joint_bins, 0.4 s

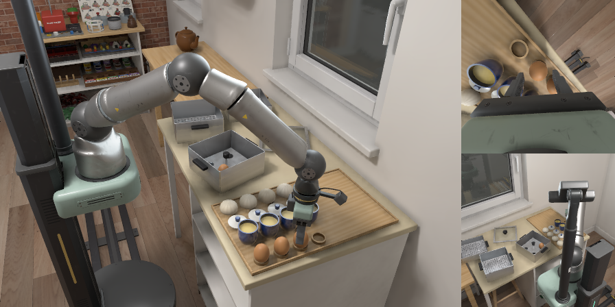R joints 45 55 7 76 -8 50 1, 514 -412 66, 0 0 -100, -61 -79 0, 59. Torso joints 494. Base. Camera 52 -1066 837, 30 78 -55, 93 -37 -1

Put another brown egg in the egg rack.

127 137 127 127 128 121 128 136 128 128 128 128
